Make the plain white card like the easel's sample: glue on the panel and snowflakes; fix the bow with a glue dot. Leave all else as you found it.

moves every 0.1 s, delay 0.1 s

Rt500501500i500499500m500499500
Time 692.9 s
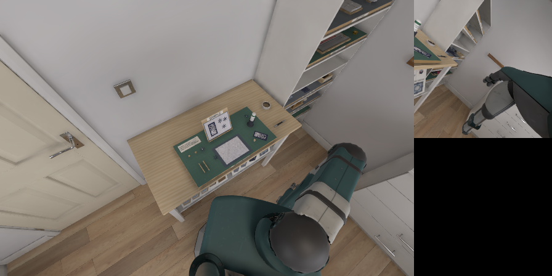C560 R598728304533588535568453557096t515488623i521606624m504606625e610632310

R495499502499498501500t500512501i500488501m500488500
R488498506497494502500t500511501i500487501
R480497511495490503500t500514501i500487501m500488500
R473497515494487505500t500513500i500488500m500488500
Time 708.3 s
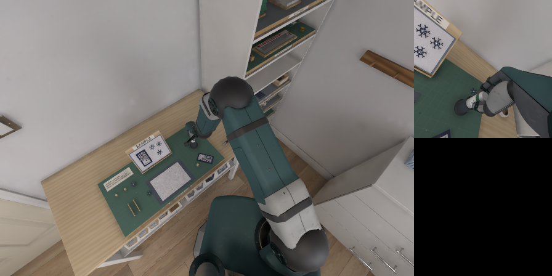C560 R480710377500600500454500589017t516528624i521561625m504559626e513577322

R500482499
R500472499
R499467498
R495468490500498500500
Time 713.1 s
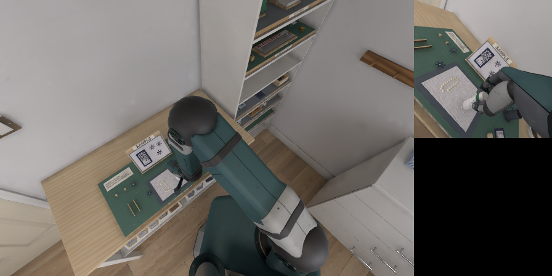C560 R463713326500600500426500567016t516528624i522560625m504559625e493572303

R495488504
R485490509500499500500
R477495514
R476500515500499500500
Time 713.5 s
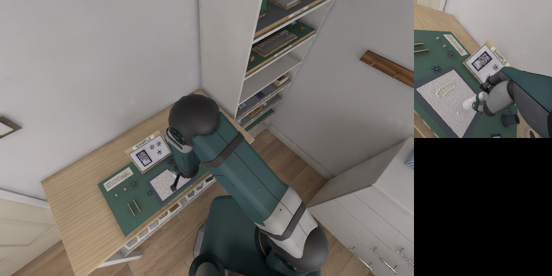C560 R458709329500600500425500566016t516528624i522560625m504559625e494570302

R479502513500499500500
R488507507
R496510502i499493498m501494497
R500508500
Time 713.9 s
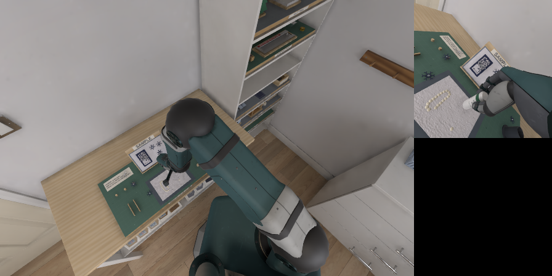C560 R451712333500600500425501566016t516528624i522560625m504559625e492573302

R501501500
R504493502
R509488505500502500500
R517491510500505500500
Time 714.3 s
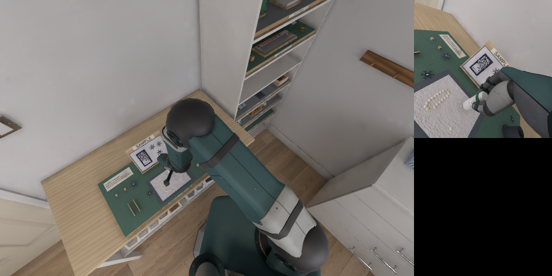C560 R452711334500600500425500566016t516528624i521560625m505559625e492573303

R522497514500506500500
R517506510500504500500
R508512505
R502509502
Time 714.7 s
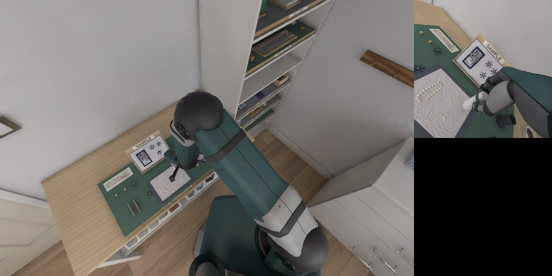C560 R459711338500600500429500571016t516528624i521560625m505559625e496572306

R501501501
R502489500
R503480501500501500500
R509481506500503500500
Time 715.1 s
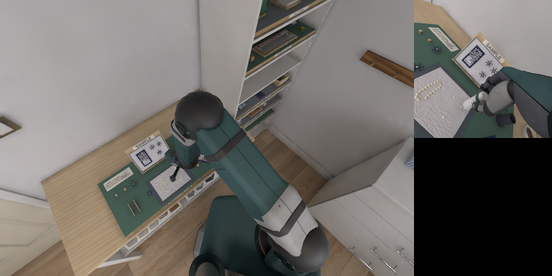C560 R460710338500600500430500571016t516528624i521560625m505559625e496572306

R515488510500504500500
R511494508500503500500
hold
hold
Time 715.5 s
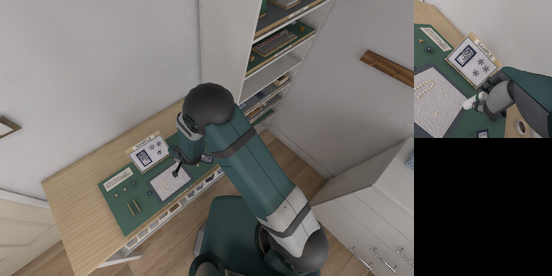C560 R464705341500600500433500574016t516528624i521560625m505559625e500567306

hold
R506496512500503500500
R512491525500506500500
R516487536500508500500
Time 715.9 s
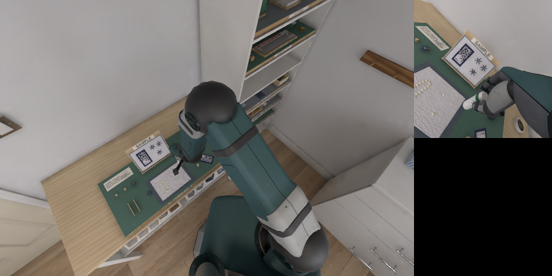C560 R466704345500600500435500576016t516528624i521560625m505559625e502567307

R519485544500509500500
R522484548500510500500
R523484547501509500500t500513496i499493497
R522487545501508500500t501515496i499491497m500494497
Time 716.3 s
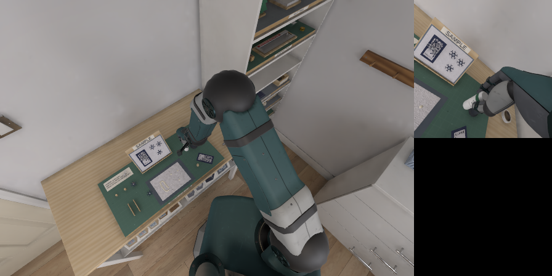C560 R472698360500600499445500583016t516528624i521560625m505559625e510564311

R519495540500507500500t501516496m500493497
R513512526500505500500t501517495
R506526511t501518495i499490496
R502528502
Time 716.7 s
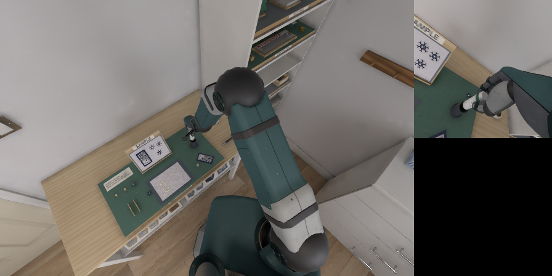C560 R480699377500600499454500589016t516528624i521561625m504559625e515567316

R502523500
R501518500t500515496i500492497m500494497
R501519498t500513497i500494499m500495498
R500516498t501515496i500492498m500494498
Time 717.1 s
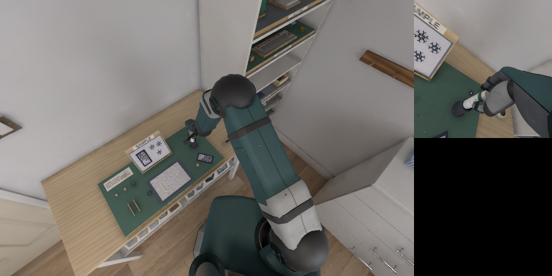C560 R479707378500600501454499589016t515528624i521560625m504558624e513575321

Rt502516495i499490497
Rt502517495i499489496
hold
R500500500m501493497
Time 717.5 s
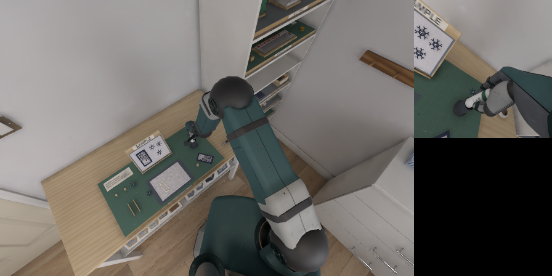C560 R480709378500600500454499589015t515529624i521561625m504558625e513577322

R500500500
hold
hold
R500500500
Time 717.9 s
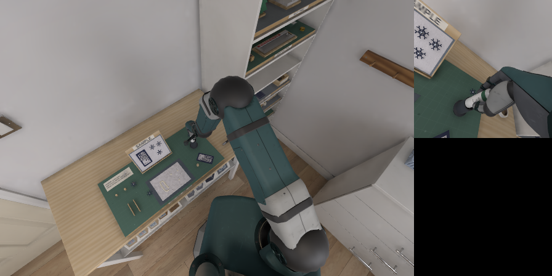C560 R480709378500600500454500589016t515529624i521561625m504558625e513576321

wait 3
Rm500494497
R500501499t501508498i500495499m500497499
R500503498t500499500i500501500m500501500
R500504498t500498500i500502500m500503500
Rt500496500i500504500m500504500
